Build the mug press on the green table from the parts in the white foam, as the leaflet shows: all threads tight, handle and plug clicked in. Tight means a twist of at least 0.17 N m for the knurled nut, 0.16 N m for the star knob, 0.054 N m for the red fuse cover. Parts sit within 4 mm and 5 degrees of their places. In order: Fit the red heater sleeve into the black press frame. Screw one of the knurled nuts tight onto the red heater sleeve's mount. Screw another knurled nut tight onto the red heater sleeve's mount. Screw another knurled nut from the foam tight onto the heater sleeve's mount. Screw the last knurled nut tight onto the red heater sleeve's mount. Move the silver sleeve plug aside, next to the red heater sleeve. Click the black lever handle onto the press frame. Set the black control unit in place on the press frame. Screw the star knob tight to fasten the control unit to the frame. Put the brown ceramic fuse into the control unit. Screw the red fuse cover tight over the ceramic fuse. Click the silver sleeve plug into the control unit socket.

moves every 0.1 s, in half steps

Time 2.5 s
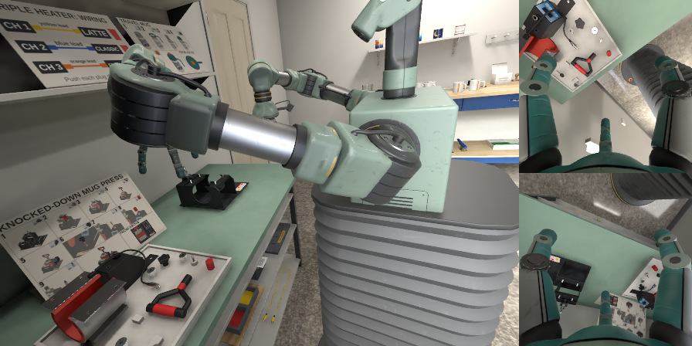C521 R498556467500600500450500413142t500418647i571541647m429541647e549514513 L433543399500600500550500587142t500582647i571459647m429459647e460502336

R503498500t500501500i499500500m501500500 L503498500t500499500i499501500m501501500
R510504512500504500500t500509500i492496500m508496500 L503492500t500491500i492505500m508505500
R521512533500512500500t500512500i490494500m510494500 L503482500t500488500i490506500m510506500
R535522562500520500500t500511500i491494500m509494500 L503478500t500489500i490506500m510506500
R551532587500528500500t500508499i491495499m509495499 Lt500492500i491505500m509505500
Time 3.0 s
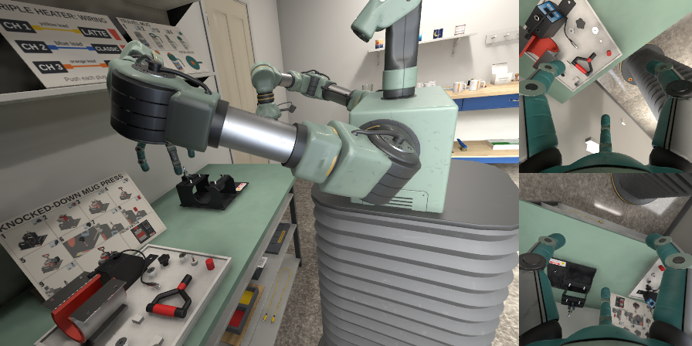C521 R502559473500600500444500417123t500431647i560535647m440535647e553516516 L433541399500600500550500587123t500570647i560465647m440465647e460500336

R563540603500534500500t500506500i491495500m509495500 Lt500494500i490505500m510505500
R569542609500536500500t500505500i491495500m509495500 Lt500495500i490505500m510505500
R576540607500538500500t500506500i490494500m510494500 Lt500495500i491505500m509505500
R581536601500538500500t500507500i490494500m510494500 Lt500493500i496502500m504502500
R588536596500538500500t500508500i490494500m510494500 L503498497t500492500i496502500m504502500
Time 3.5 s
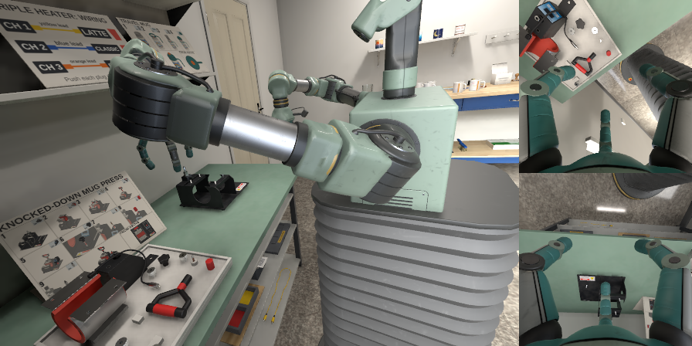C521 R517568496500600499424499435095t500440647i546527647m454527647e576524526 L433541399500600500550500587099t500560647i549472647m451472647e460500336

R592534592501538499500t500508500i490494500m510494500 Li500501500m500501500
R596538587501538499500t500508500i490494500m510494500 Lt500495500i488508499m512508499
R602542582501538499500t500508500i490494500m510494500 Lt500500499i499501500m501501500
R603548574500538500500t500508500i489494500m511494500 Lt500500499i497501500m503501500
R607552567500538500500t500511500i489494500m511494500 Lt500499500i504497500m496497500
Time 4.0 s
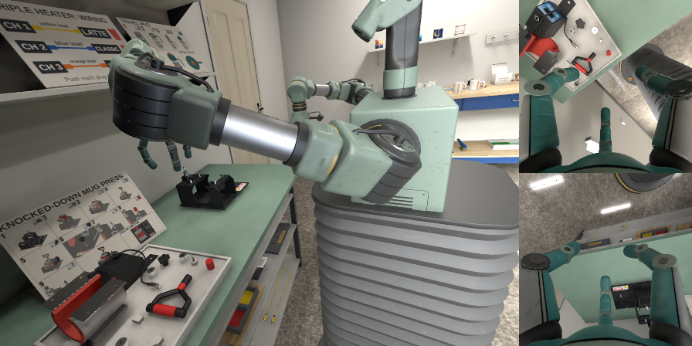C521 R537577514500600499409499459064t500452647i532518647m468518647e602532530 L434540399500600500550500587089t500556646i544475647m456475647e460500336

R608554560501538499500t500512500i489494500m511494500 Li503498500m497498500
R612552556501538499500t500512500i489494500m511494500
R613552551501538499500t500512500i489493500m511493500
R617550547500538500500t500513500i489494500m511494500
R619546541500538500500t500513500i495497500m505497500
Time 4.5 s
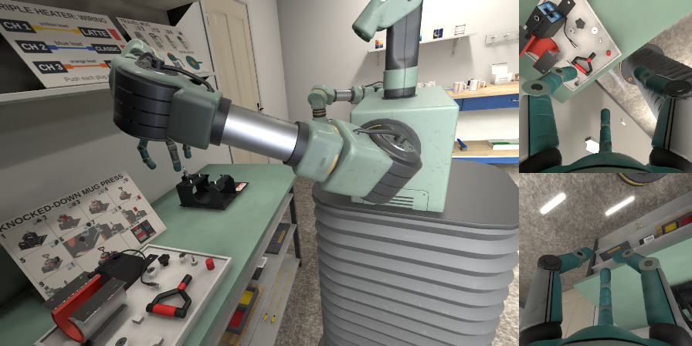C521 R561589526500600499401500486028t500472647i516510647m484509647e629538524 L434540399500600500550500587091t500554647i546473647m454473647e460500336

R622540538501538501500t500513499i496497499m504497499
R626532531501540499500t500505500i497498499m503498499
R631524525501540499500t500507497i487493494m513493494e603512434 Le499502504
R634514516501542499500t500503500i499500500m501500500
R635506509500542500500t500506498i494497497m506497497
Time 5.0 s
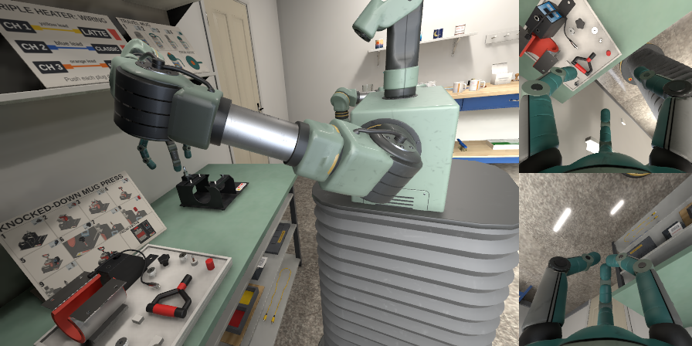C521 R586595532500600500401500512008t500483645i508505644m492505644e653541510 L434541399500600500550500587091t500554647i547473647m453473647e460500337

R635500501500542500500t500511495i489493493m511493493
R636498494500542500500t500499500i501500500m499500500
R635496485501542499500t500503499i496498498m504498498e583502403
R635496477501542499500t500496504i507506504m493506504e576504399
R622496476501536499500e559506408
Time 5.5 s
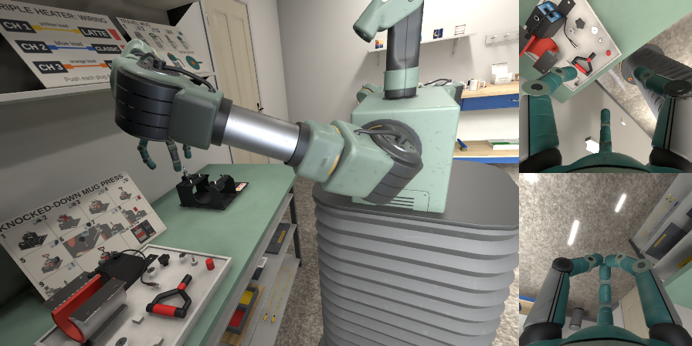C521 R617596530499600500410500544006t500487645i509505644m491505644e672542490 L434541399500600500550500587091t500554647i547473647m453473647e460500337

R601496478500530500500i506504503m494504503
R569498484500520500500
R536500490499512499500
hold
hold
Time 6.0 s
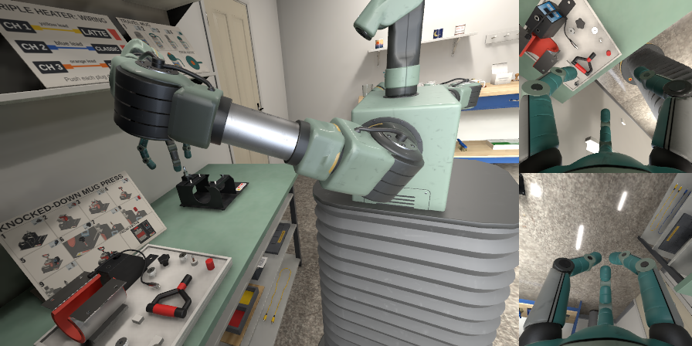C521 R628596528500600500416500555014t500485647i513508646m487507646e678542479 L434541399500600500550500587091t500554647i547473647m453473647e460500337

hold
hold
R501496496
hold
R501494496 L503496494
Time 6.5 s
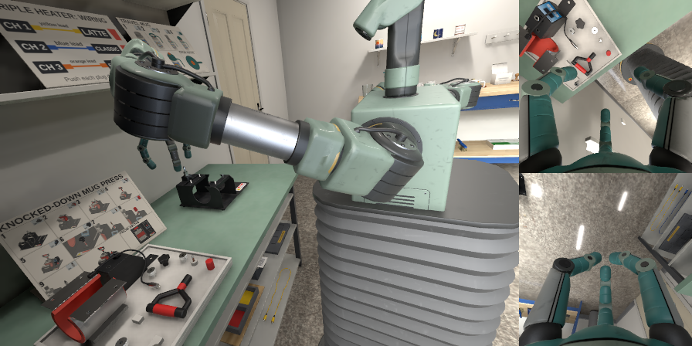C521 R628596528500600499416500555014t500485647i513508646m487507646e678542479 L434540399500600500550500587091t500554647i547473647m453473647e460500337

R503494494 L503496494
L503496494
hold
R500496497
R500496497
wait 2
R500492497 L501492496
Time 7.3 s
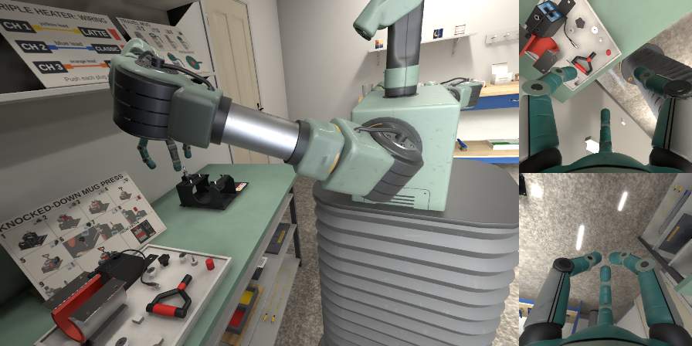C521 R628595527500600499416500555014t500485647i513508646m487507646e679542478 L434540399500600500550500587091t500554647i547473647m453473647e460500336

R500480497e499484501 L501480496e502484504
R500464497e499468501 L501464496e500468503
R501446496e499450501 L500446497e500450503
R503432497e499438501 L500432497e502438504
R503428497e499436501 L501430496e503436506
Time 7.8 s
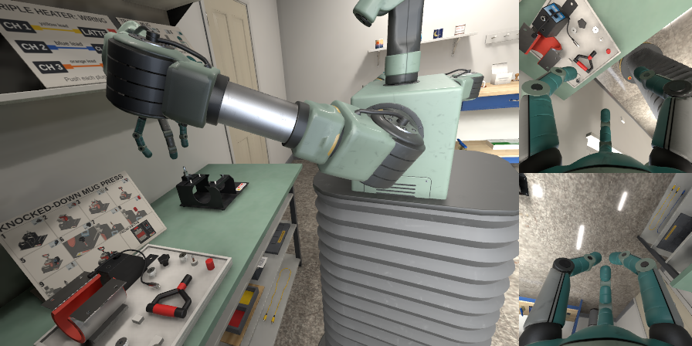C521 R628586527500600499416500555014t500485647i513508646m487507646e679535478 L434531399500600500550500587091t500554647i547473647m453473647e461492337

R501438499e499442501 L501440496e502442504
R500442497e497446503 L501444496e500446503
R500444497e497446503 L500444497e499446504
R500442497e499446501 L501444499e497446503
R500442497e499444501 L503444497e499446501
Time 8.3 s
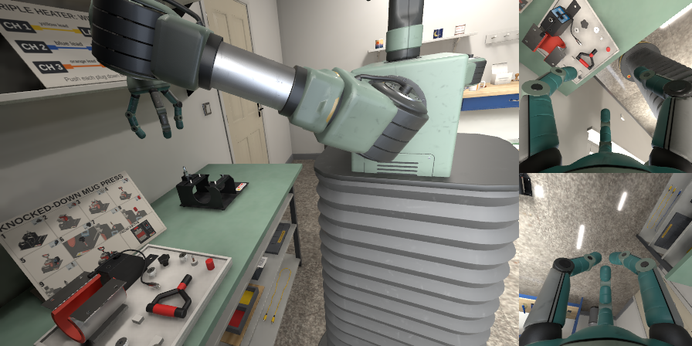C521 R628573527500600499416500555014t500485647i513508646m487507646e679522478 L434518399500600500550500587091t500554647i547473647m453473647e461480337

R500444497e499446501 L501446496e499448501
R503452497e499450501 L501452496e497454500
R503466497e499462501 L501468496e496466499
L501484496
R500494497
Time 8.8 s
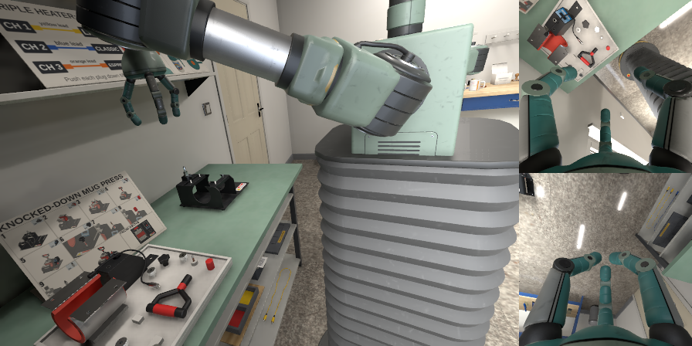C521 R628566527500600499416500555014t500485647i513508646m487507646e679513478 L434511399500600500550500587091t500554647i547473647m453473647e460471336

hold
R500496497
hold
hold
hold
B506503497
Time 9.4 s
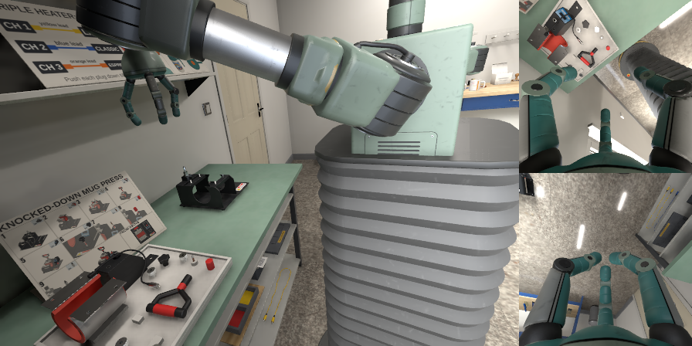C521 R628566527500600499416500555014t500485647i513508646m487507646e679513478 L434511399500600500550500587091t500554647i547473647m453473647e460471336

B517508491
B529513485
B539518480
B546521477
B548521476
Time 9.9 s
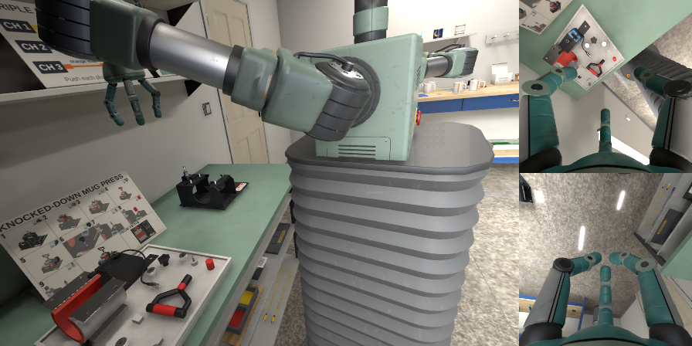C521 R616566525500600500420500560014t500485647i513508646m487507646e666513475 L414512410500600500555500583091t500554647i547473647m453473647e440471345

B546520478
B539517481
B529513485
B516507491
R513498495501500501500
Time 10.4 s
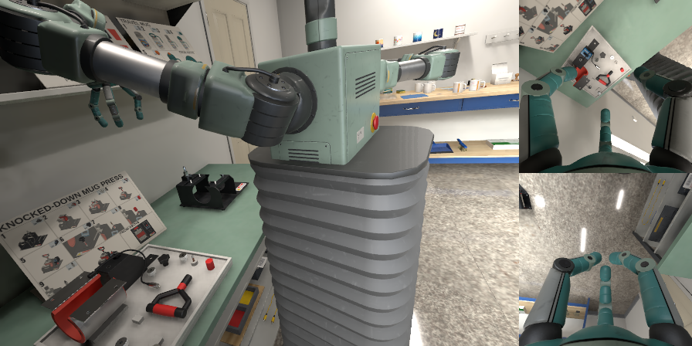C521 R606566525500600499424501565014t500485647i513508646m487507646e652513470 L397512422501600500560500580091t500554647i547473647m453473647e418471356

hold
hold
hold
hold
hold
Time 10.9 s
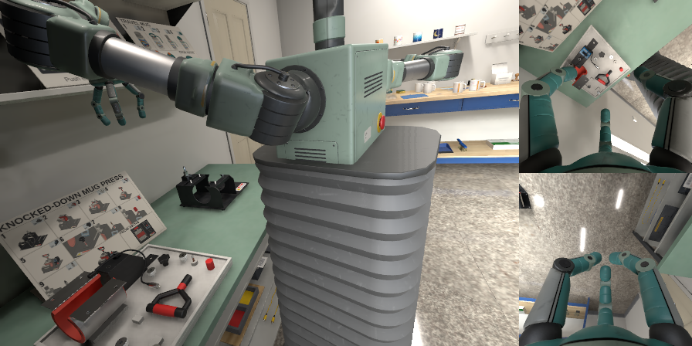C521 R607566526500600500424500564014t500485647i513508646m487507646e652513471 L399511422500600500560500580091t500554647i547473647m453473647e418471357

hold
hold
hold
hold
hold
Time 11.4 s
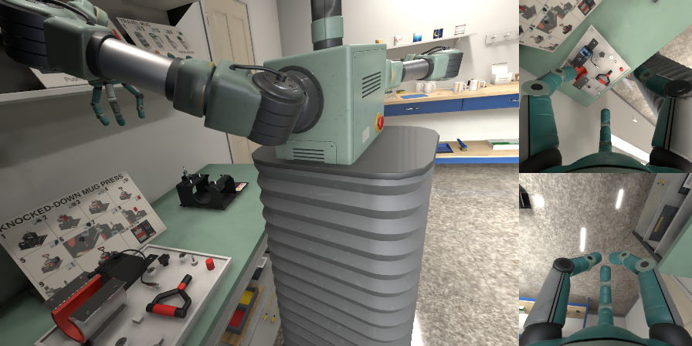C521 R608566525500600500424500565014t500485647i513508646m487507646e652513470 L399511421500600500560500580091t500554647i547473647m453473647e418471356

hold
hold
L495518482497488500500
L491538462494472503500
L486564438490454505500
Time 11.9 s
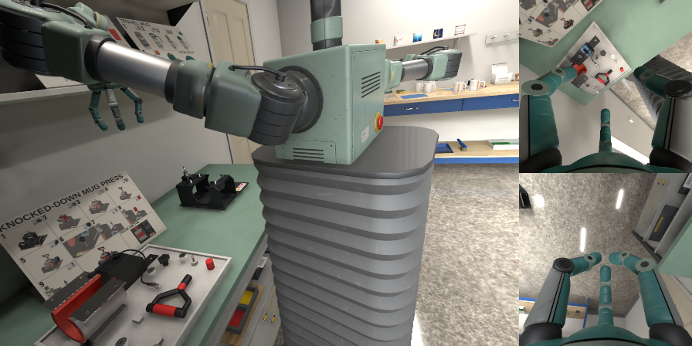C521 R607566526500600500424500564014t500485647i513508646m487507646e652513471 L398515419499600498552502585091t500554647i547473647m453473647e417472355

L481584423489440506500
L478598415485434505500
L475602412485430505500
L475602412483430504500
L475602412483428501500
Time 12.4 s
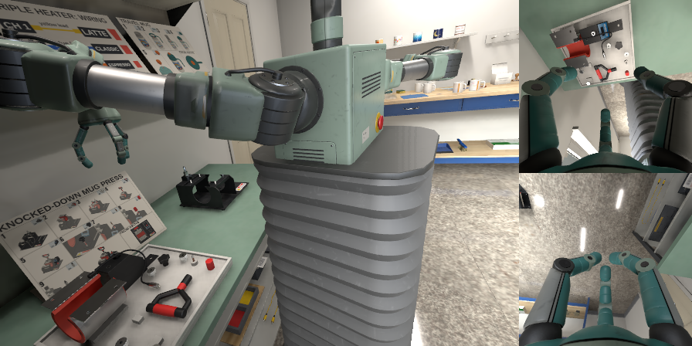C521 R607566525500600500424500564014t500485647i513508646m487507646e652513471 L392536401500599486506514599091t500554647i547473647m453473647e413484343

L476604411483428498500
L476604411483428498500
L475604412484430496500
L475602412484430494500
L473602411484430494500
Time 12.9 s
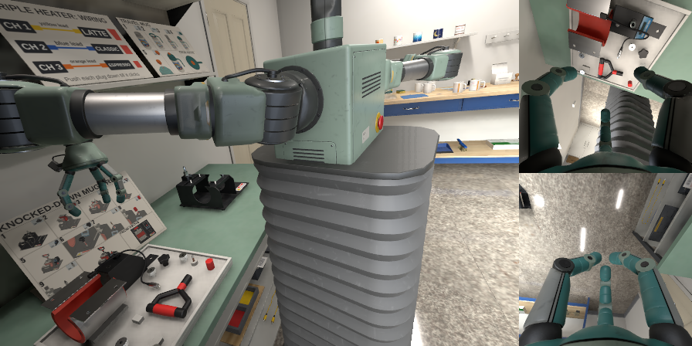C521 R607566525500600500424500564014t500485647i513508646m487507646e652513471 L387558383513597478457526586091t500554647i547473647m453473647e412497334

L473602411484428491500
L473604411485430489500
L474604409488430489500
L474604409490430488500
L476600413491432489500
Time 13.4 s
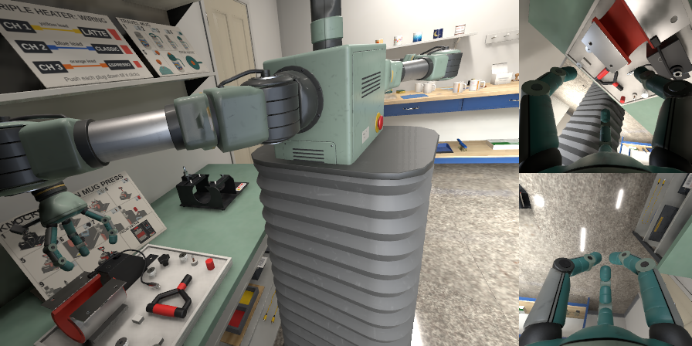C521 R607566525500600500424500564014t500485647i513508646m487507646e652513471 L382581364533592480423538551091t500554647i547473647m453473647e412511328

L483588433492448490500
L489572455494468495500
L495546479497484497500
hold
L501504499
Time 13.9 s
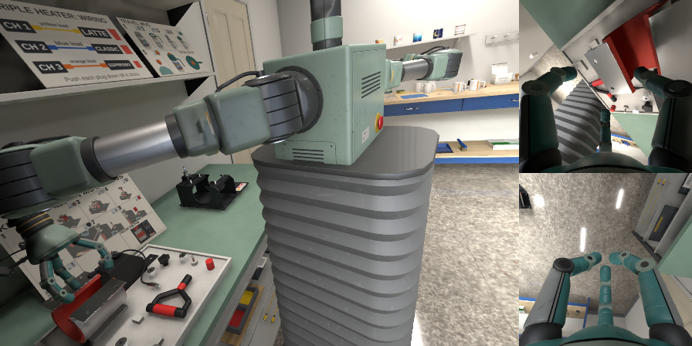C521 R607566525500600500424500565014t500485647i513508646m487507646e652513471 L379593357540590484416543533091t500554647i547473647m453473647e412519329

hold
hold
hold
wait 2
L501498501
hold
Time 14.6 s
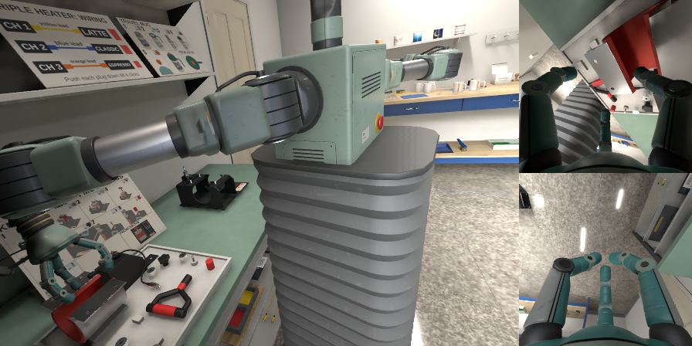C521 R607566525500600500424500564014t500485647i513508646m487507646e652513471 L380593357540590484416543533091t500554647i547473647m453473647e412519329

L501498501
hold
hold
L513516498
L524534497
L531546493
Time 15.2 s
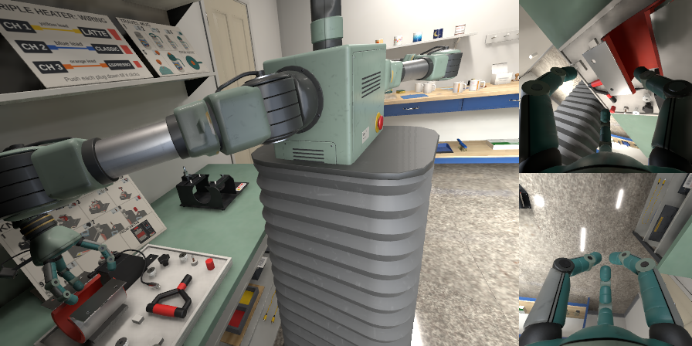C521 R607566525500600500424500564014t500485647i513508646m487507646e652513471 L381595358540590484416543533091t500554647i547473647m453473647e413521328

L529548492
L527546492
L524542492
L514528494
hold
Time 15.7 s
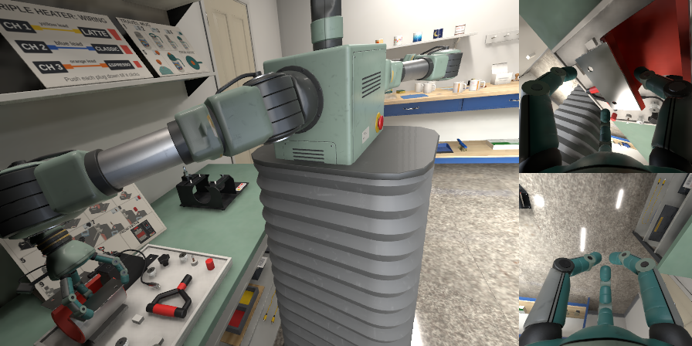C521 R607566525500600500424500565014t500485647i513508646m487507646e651513471 L386605356540590484416543533091t500554647i547473647m453473647e414525325

hold
L503498500
hold
hold
Lt500492500i493504500m507504500
Lt500488500i490506500m510506500
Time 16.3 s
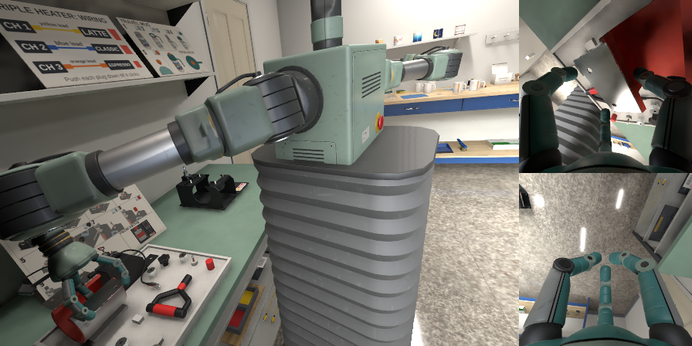C521 R607566525500600500424500564014t500485647i513508646m487507646e652513471 L386605356540590484416543533085t500550647i544474647m456474647e414526325

Lt500488500i490506500m510506500
Lt500497500i498501500m502501500
Lt500494498i492505498m508505498
Lt500482495i477513493m523513493
Lt500470490i464521484m536521484
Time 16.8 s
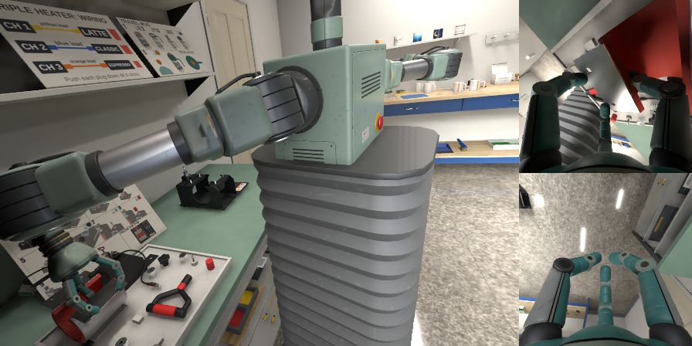C521 R607566525500600500424500564014t500485647i513508646m487507646e651513471 L386606356540590484416543533058t500542646i528480645m472480645e414526325

hold
L501482499t500469491i477519488m523519488
L501458499t500476494i493514496m507514496
L506430497t500482497i503510500m497510500
L514410497t500487498i507508501m493508501
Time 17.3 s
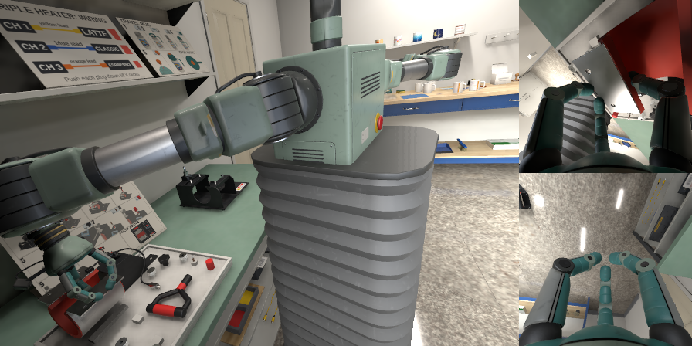C521 R607566525500600500424500564014t500485647i513508646m487507646e652513471 L387599356540590484416543533044t500541646i514480642m486480642e414523324

L534402493t500489499i510506502m490506502
L560404487t500491499i512505503m487505503
L587412479t500492499i511504502m489504502
L606418475500498500500t500493499i509503502m491503502
L609416475t500494499i507502501m493502501
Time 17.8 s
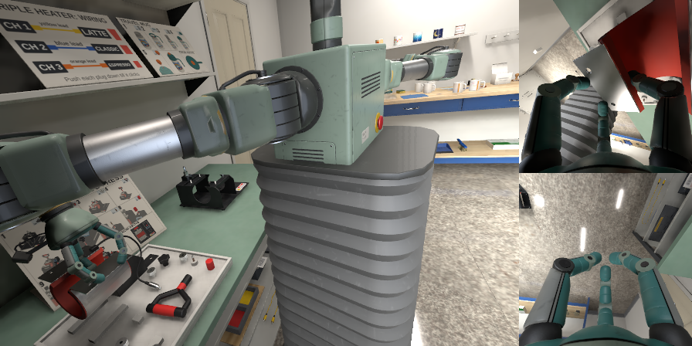C521 R607566525500600500424500564014t500485647i513508646m487507646e652513471 L399582353540590484416543533055t500543647i525480645m474480645e420514310

L604410475500500497500i506502501
L585400480t500495499m496501500
L562392486t500494499m497502500
L536386493t500492499i500503500m500503500
L518382498t500489498i497505499m504505499
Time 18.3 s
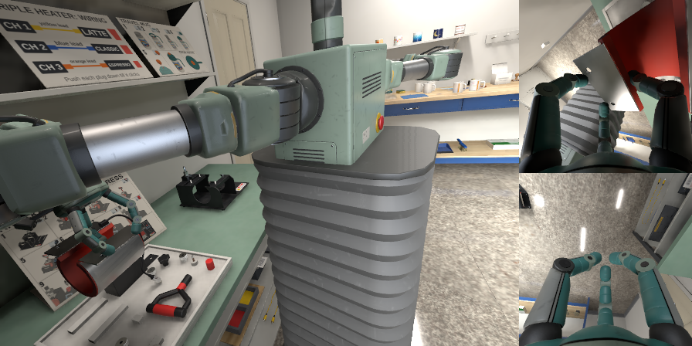C521 R607566525500600500424500564014t500485647i513508646m487507646e651513471 L416560349541590484417544533061t500543647i530480646m470480646e428509298

L507380501t500488497i495506498m506506498
L503378500
L501384501t500490498i496506499m504506499
L501392501i497505499
L503400500i498505499m502505499
